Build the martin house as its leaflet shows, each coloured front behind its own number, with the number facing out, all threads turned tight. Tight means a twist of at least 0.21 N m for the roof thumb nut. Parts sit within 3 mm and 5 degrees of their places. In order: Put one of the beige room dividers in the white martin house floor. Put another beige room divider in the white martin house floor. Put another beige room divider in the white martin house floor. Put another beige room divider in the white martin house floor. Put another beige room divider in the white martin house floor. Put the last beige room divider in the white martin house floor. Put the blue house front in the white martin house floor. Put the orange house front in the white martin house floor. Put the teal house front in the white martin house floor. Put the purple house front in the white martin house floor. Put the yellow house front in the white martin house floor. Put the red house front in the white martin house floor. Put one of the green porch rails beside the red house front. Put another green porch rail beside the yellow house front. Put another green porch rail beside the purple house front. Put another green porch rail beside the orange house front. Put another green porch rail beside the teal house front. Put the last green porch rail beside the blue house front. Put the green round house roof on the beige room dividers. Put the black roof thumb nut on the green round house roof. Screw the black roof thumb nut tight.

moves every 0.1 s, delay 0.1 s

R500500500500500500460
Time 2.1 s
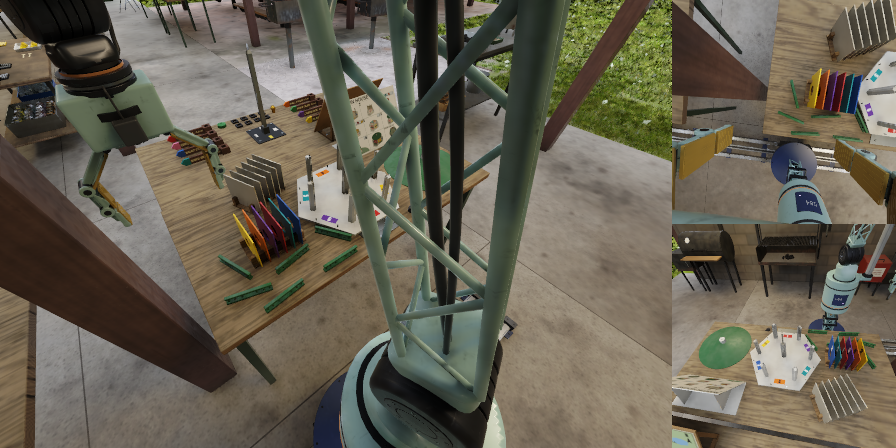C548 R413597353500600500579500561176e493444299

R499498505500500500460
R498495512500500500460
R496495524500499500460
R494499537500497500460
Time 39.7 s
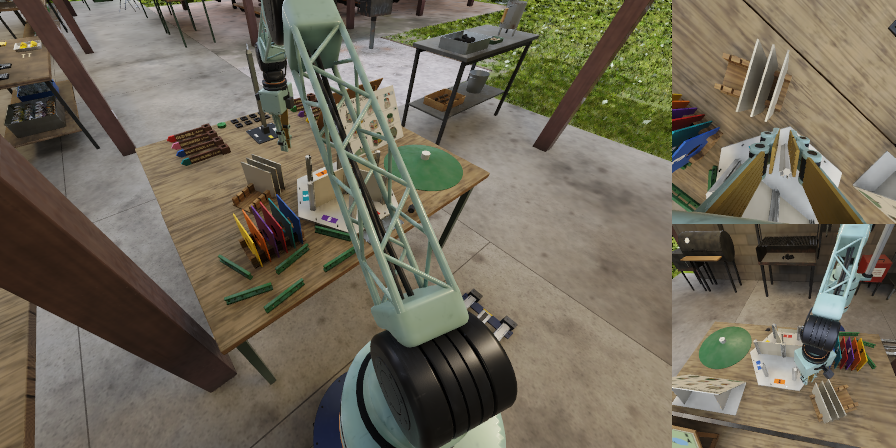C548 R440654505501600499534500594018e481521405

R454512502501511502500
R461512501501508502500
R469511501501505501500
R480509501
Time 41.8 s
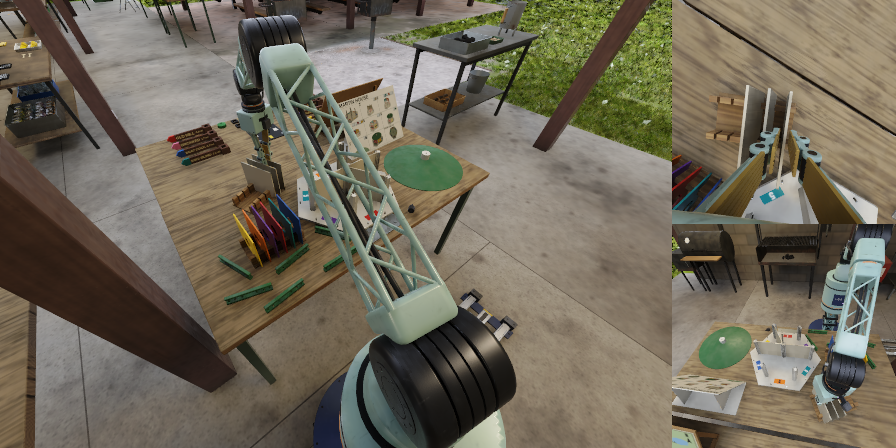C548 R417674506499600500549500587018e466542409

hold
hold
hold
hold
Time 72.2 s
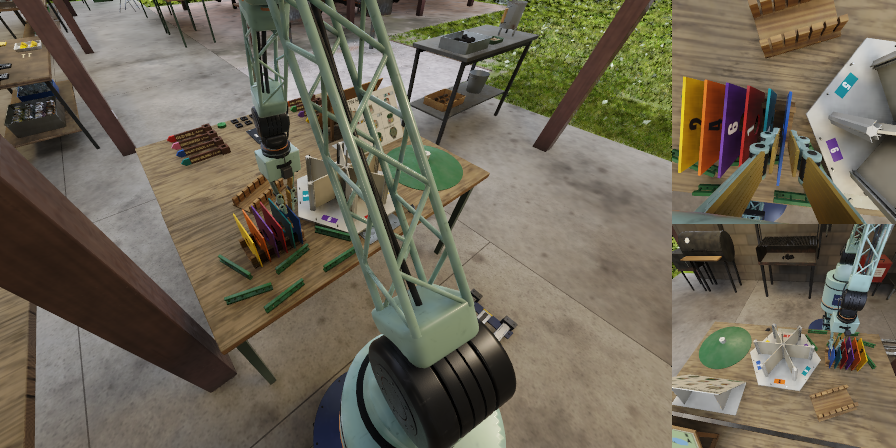C548 R452673428500600500580500560018e479486375

R500501500
hold
R500500500500500500482
hold
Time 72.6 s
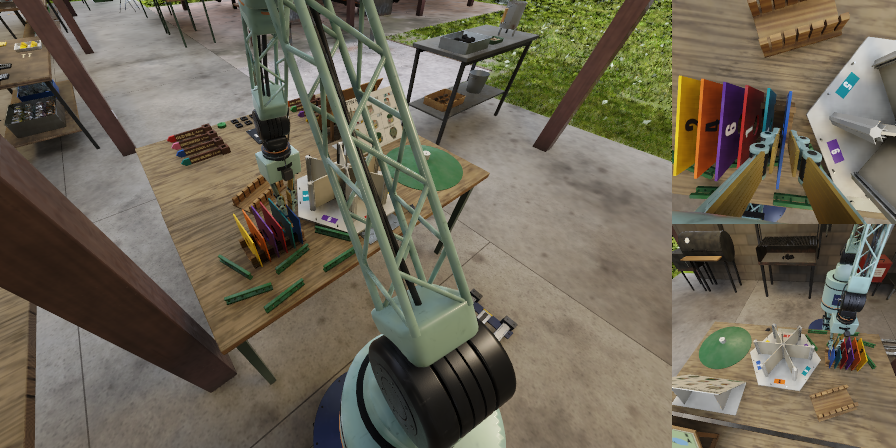C548 R452674428500600500580500560018e479487376

hold
hold
hold
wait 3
R500490500
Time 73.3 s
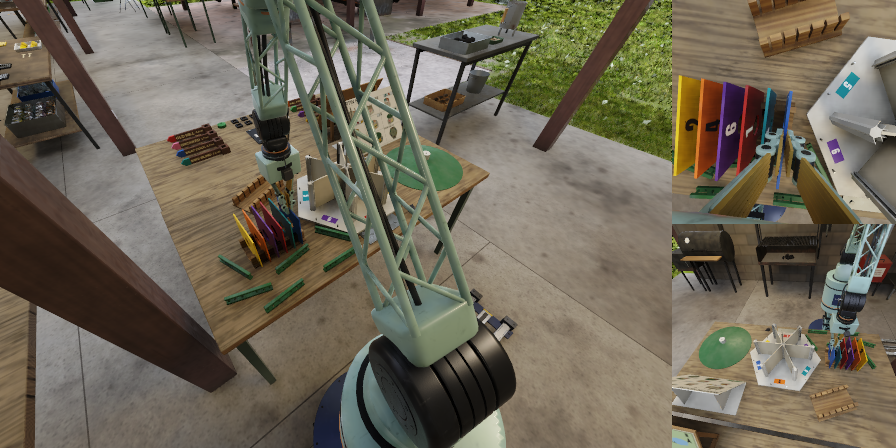C548 R452674428500600500580500560004e479486376

R500478500500499500500
R500464501500498500500
R499455502500497500500
R499448502499495499500
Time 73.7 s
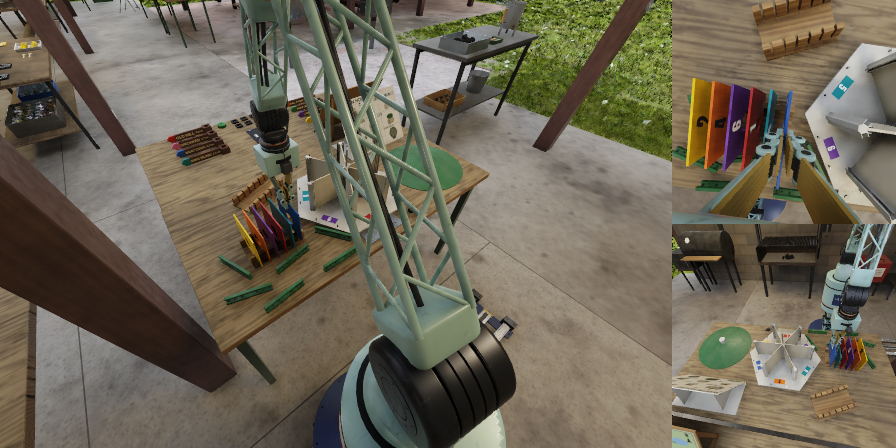C548 R452665428500600501579500561004e482481371

R498446503499494499500
R496446505499493500500
R496446506499493500500
R496446507499493500500
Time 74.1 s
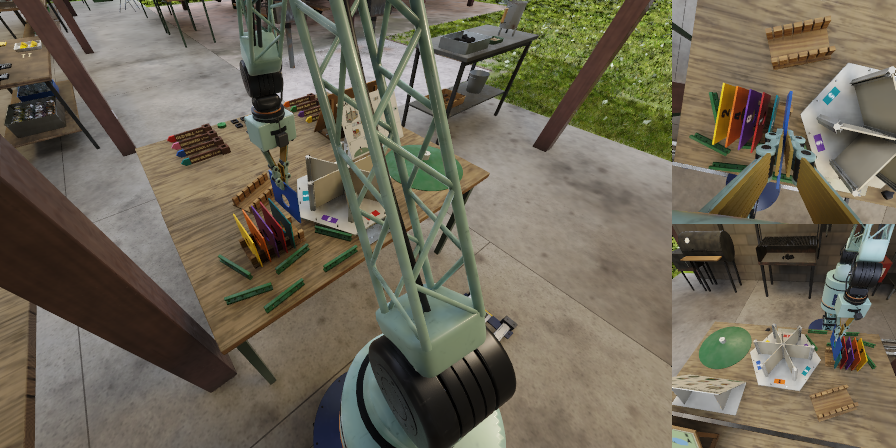C548 R451641429500600500573500568004e488469359

R495447508500492500500
R494447509500492500500
R493448511500492499500
R491451514499492499500
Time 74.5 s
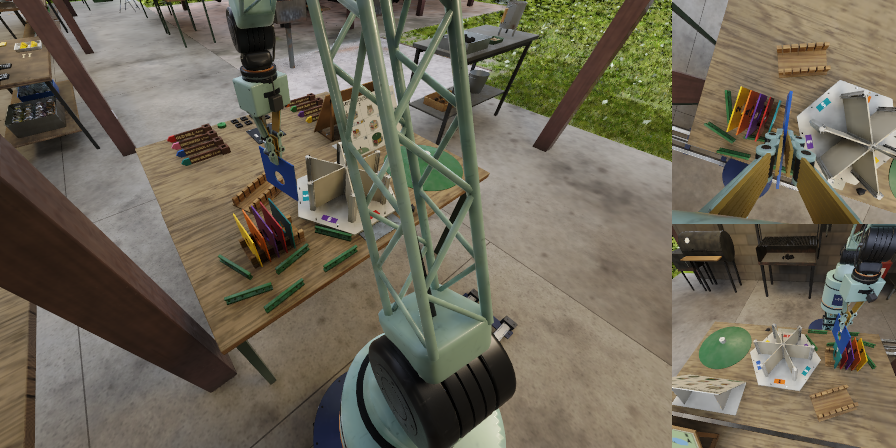C548 R449617433499600500565500576004e493462349

R489456518499492500500
R488469522500493500500
R488484524500494500500
R491497519
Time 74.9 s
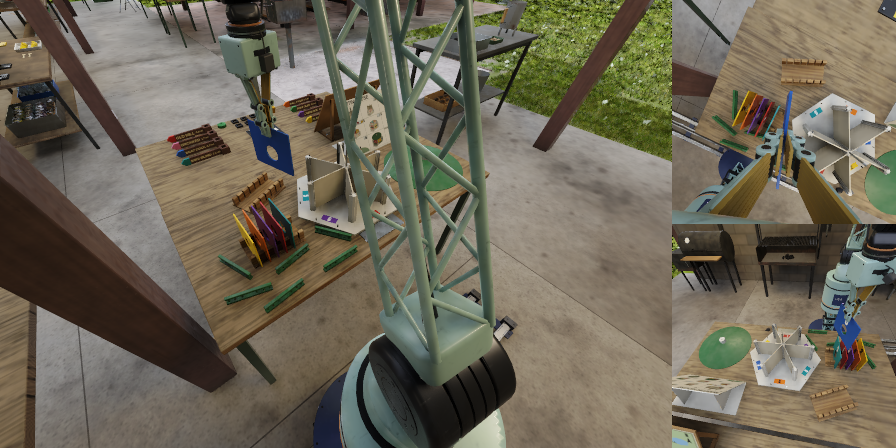C548 R445598440500600500556500583004e494461347

R495504512
R498504506
R499501502
hold
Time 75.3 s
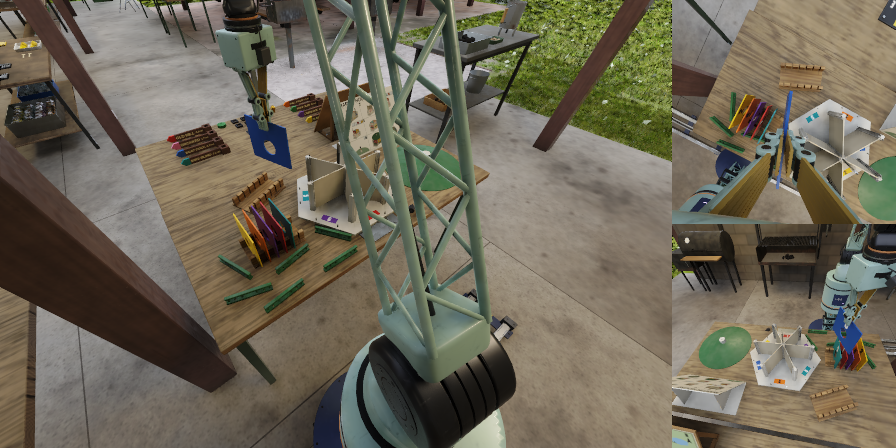C548 R442598446500600499553501585004e492464352

hold
hold
B500496500
B500488500
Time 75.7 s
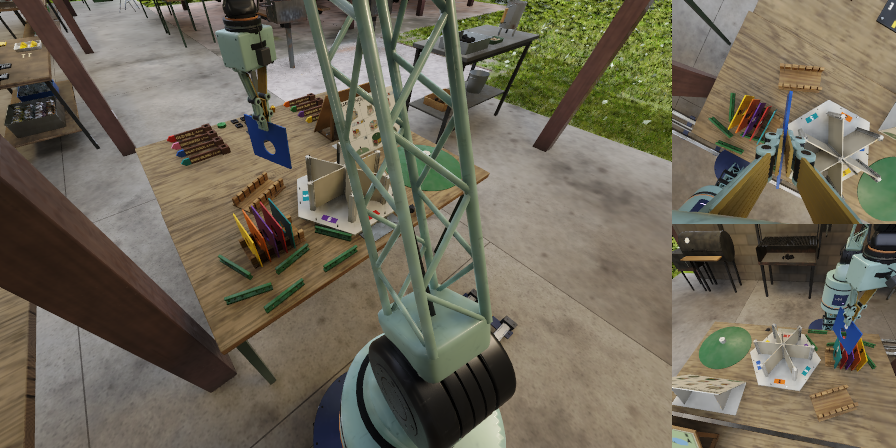C548 R442598446500600500553500585004e492464351

B500479500
B500472500
B500464500
B500457500
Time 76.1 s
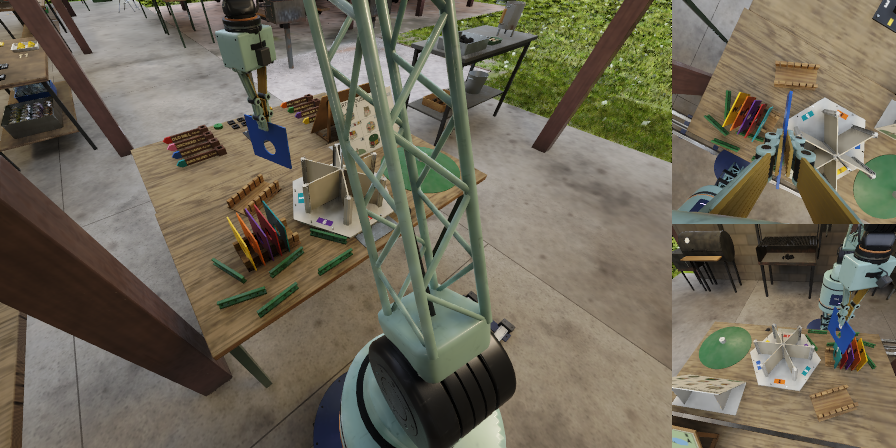C548 R442598446501600500553500585004e492464351

B500451500
B500447500
B500442500
B500439500
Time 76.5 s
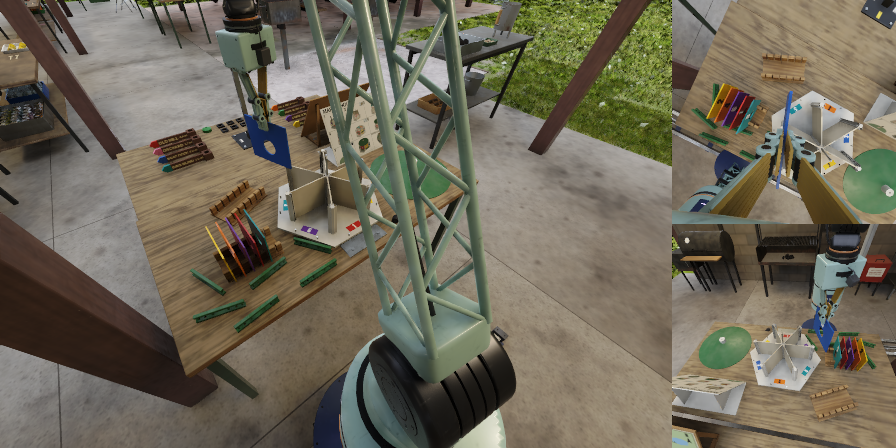C548 R442598446500600500553500585004e492464351

B500436500
B500435500
B500435500
B500436500
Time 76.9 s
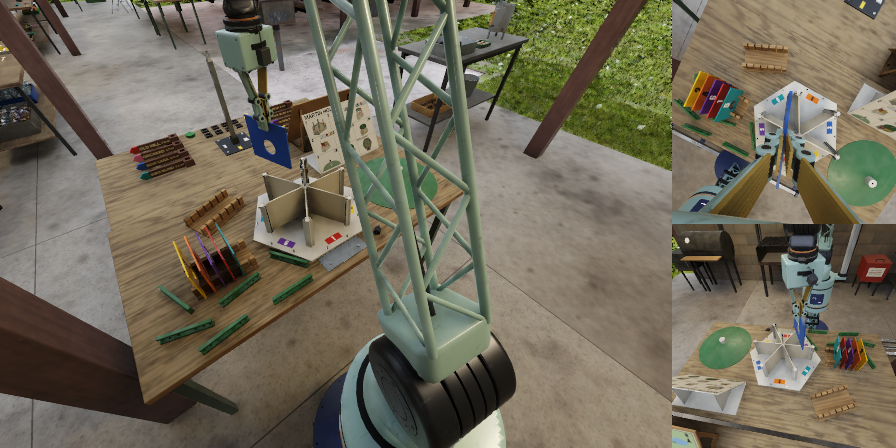C548 R442598446500600500553500585004e492464351

R500500500 B500438500
B499441500
B499445500
B501450500
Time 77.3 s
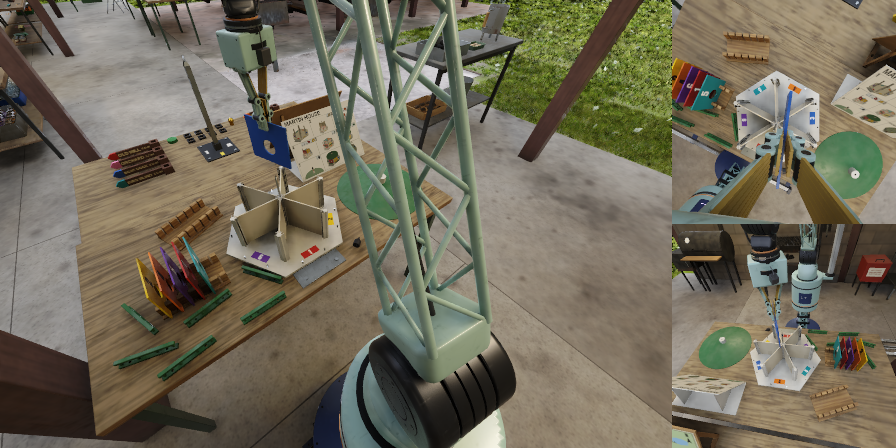C548 R442598446500600499553501585004e492464351

B501456500
B499462501
B499469500
B500477500
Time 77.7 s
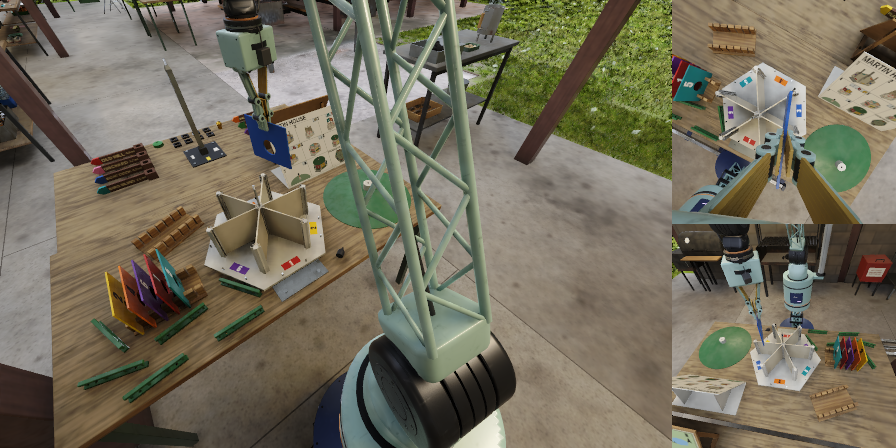C548 R442598446500600499553501585004e493464352

B500485500
hold
hold
hold
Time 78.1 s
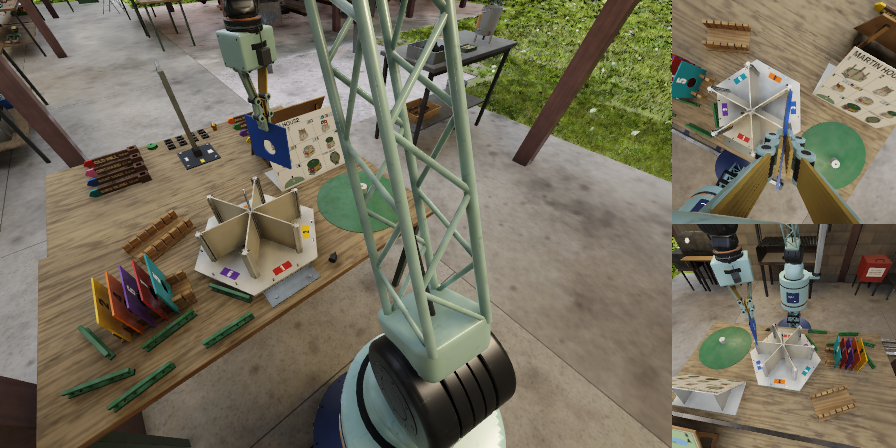C548 R442598446500600499553501585004e491464351

hold
hold
R498495505500499500500
R496491511500498500500
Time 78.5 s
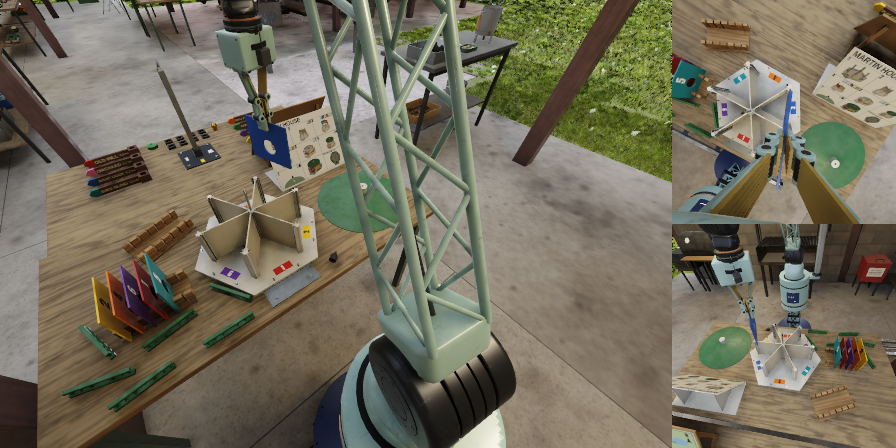C548 R442598446500600500553500585004e492464351

R493498517501497501500
R492512522501495502500
R492529521501494502500
R494541517502494502500
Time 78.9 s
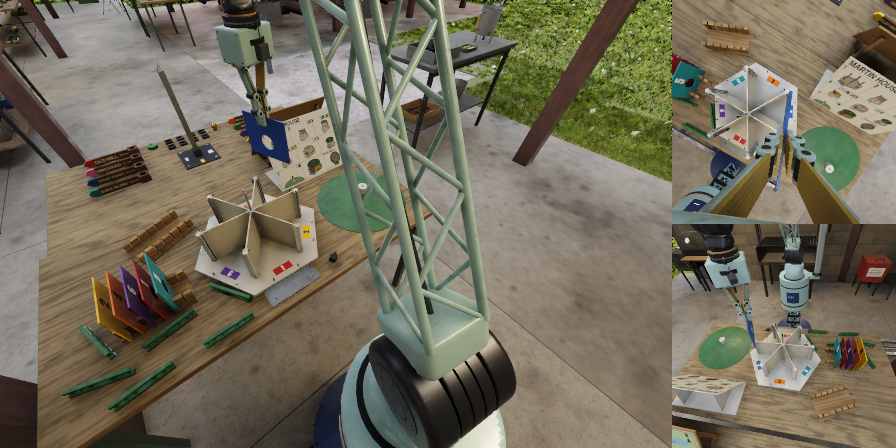C548 R439598453499600500549500587004e490467356

R497546507503495502500
R501544499502495502500
R502537495502496502500
R503529494
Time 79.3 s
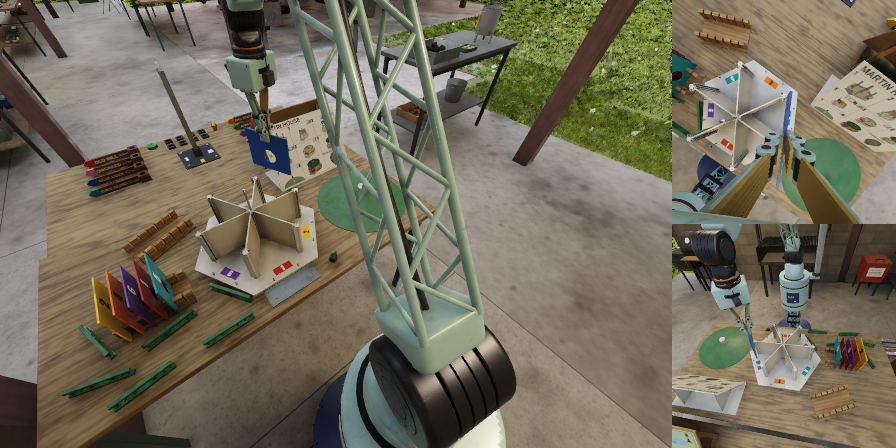C548 R438617457497600501541500591004e486474365

R502518494501499501500
R501510496
R501505497
hold
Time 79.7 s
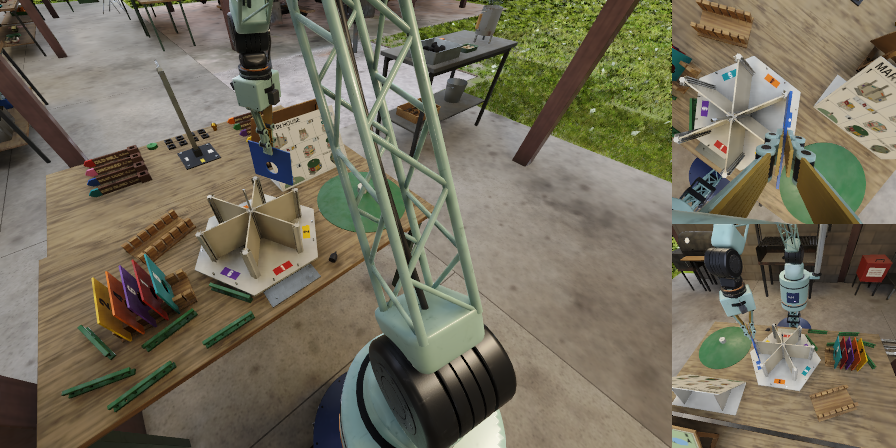C548 R439627455495600502539500592004e486475366

hold
hold
hold
R499502500
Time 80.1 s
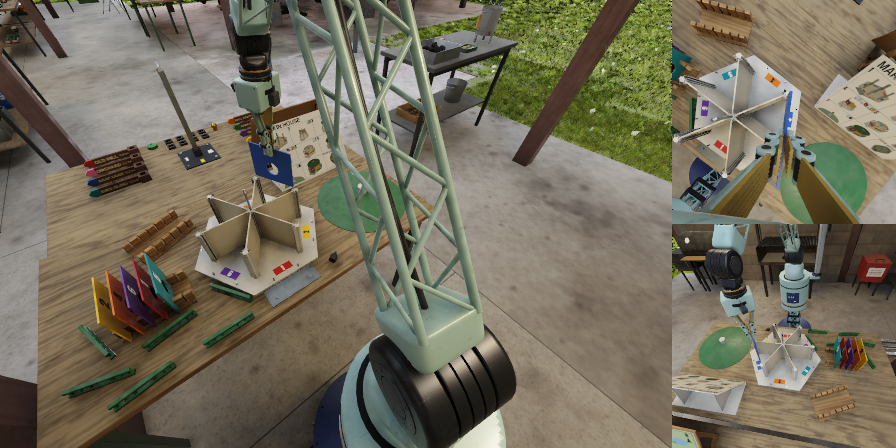C548 R439627454495600502539500592004e486475366

R499505500
R499506501
R500505500
R502505499
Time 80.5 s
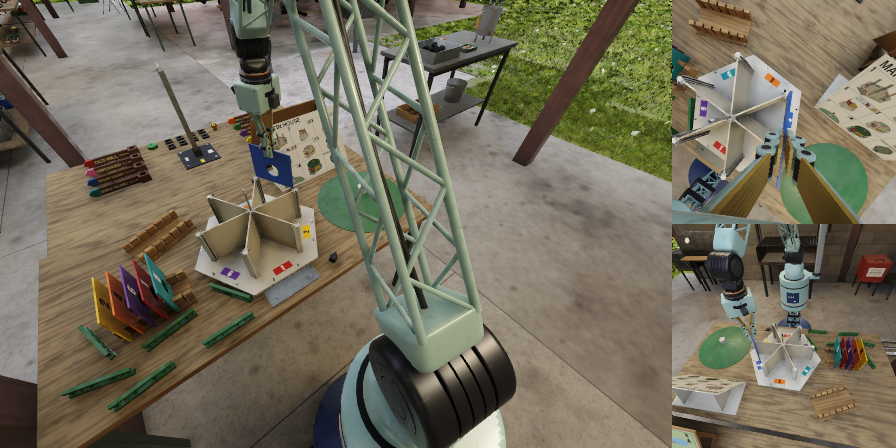C548 R438629455496600502539500592004e485476367

R503505499
R502506499
R500508499
R498515501499500498500
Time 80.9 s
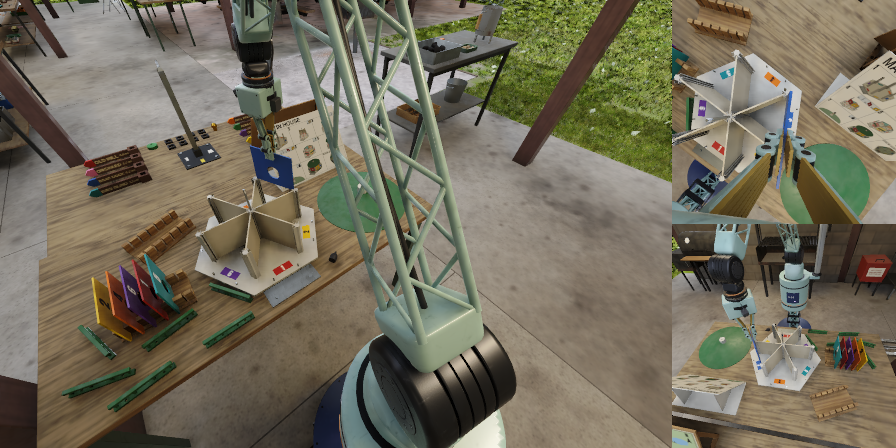C548 R439632454495600502539500592004e486476367

R496522502498500496500
R495533502498500496500
R496540501499500497500
R499545500
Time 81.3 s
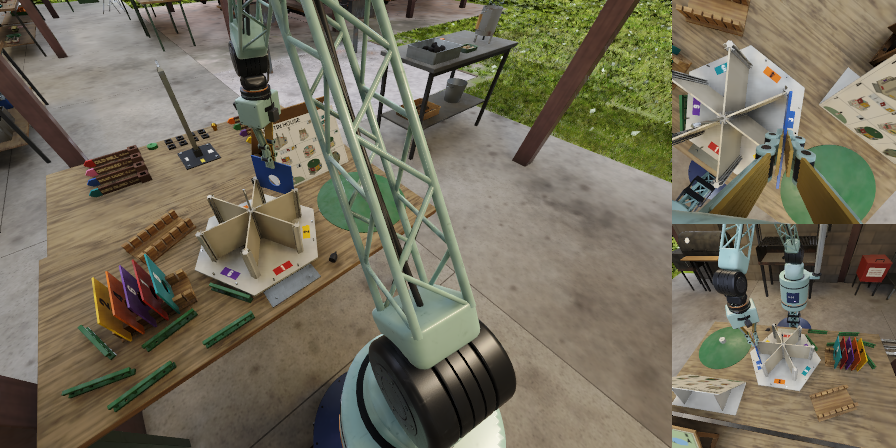C548 R437643455500600499539501592004e481483373

R500546500
R500541500
R500535500
R500525500
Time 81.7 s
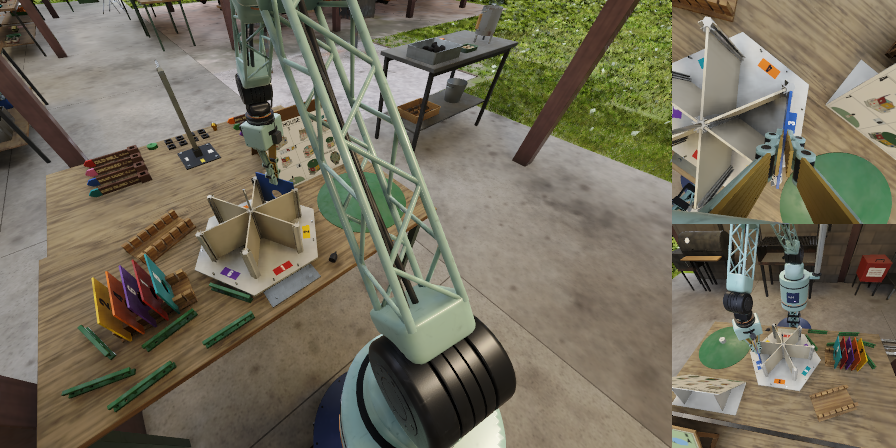C548 R437662455500600499539500592004e476493381

R500515499
R501506500
hold
R500500500500500500500
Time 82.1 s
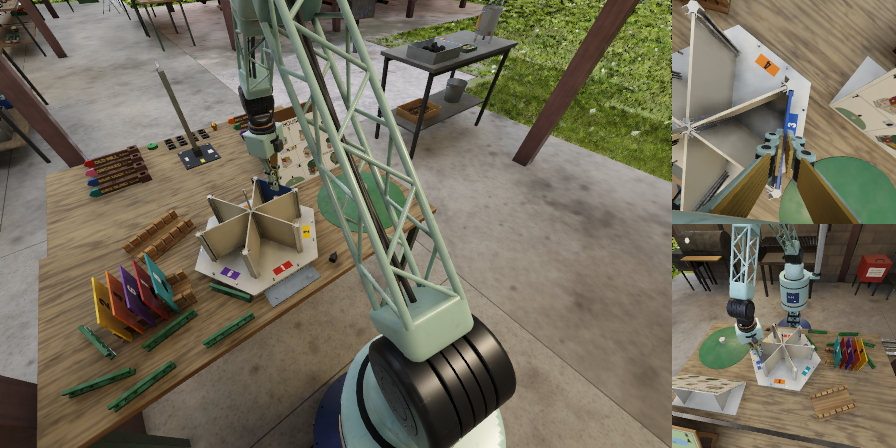C548 R437668455500600500539500592004e474497384

hold
hold
hold
R500500500500500500512
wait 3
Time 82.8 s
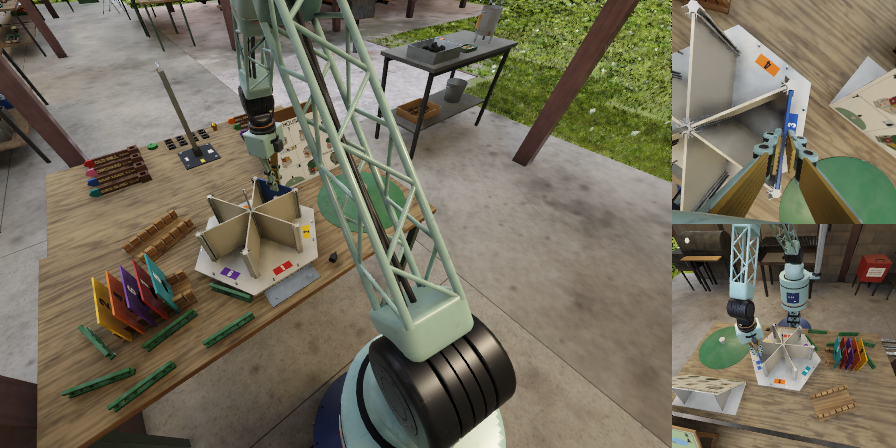C548 R437668455500600500539500592018e474497384

R500495500
R500487500
R499475498
R496465496
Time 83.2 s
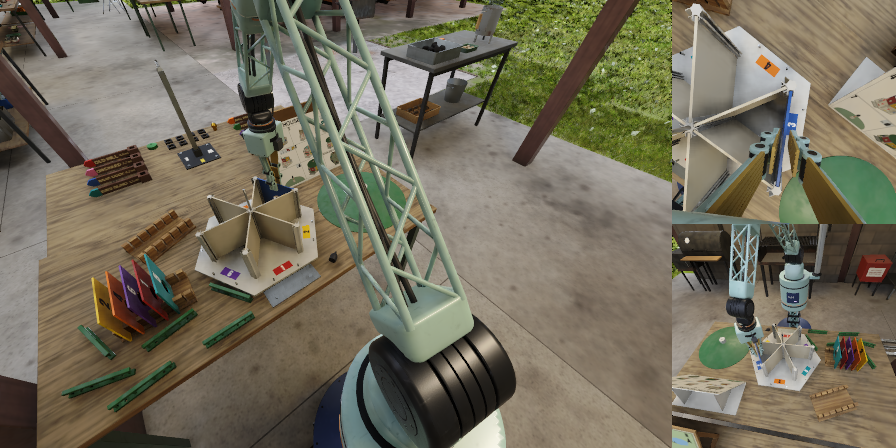C548 R437666455500600500539500592018e475495383

R490463490500501500500
R481469481500502500500
R473479472499503499500
R467487466499504499500
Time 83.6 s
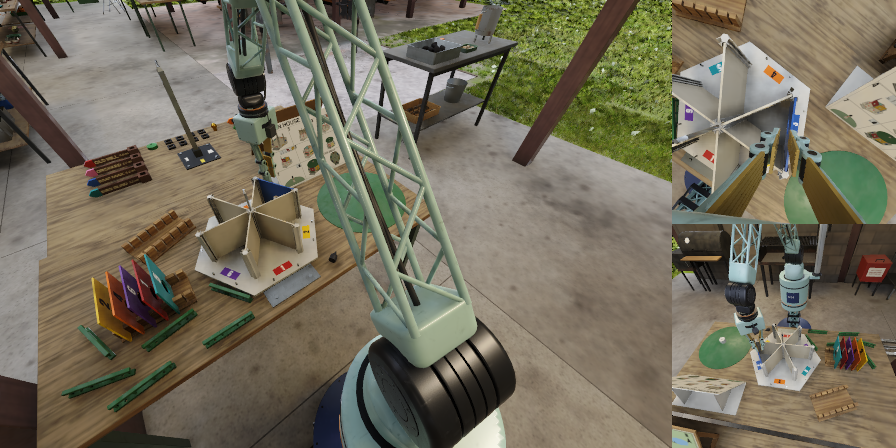C548 R433651450500600501540500592018e475486374

R464493464499504500500
R465498462499504500500
R465501462499505500500
R464502461499506501500
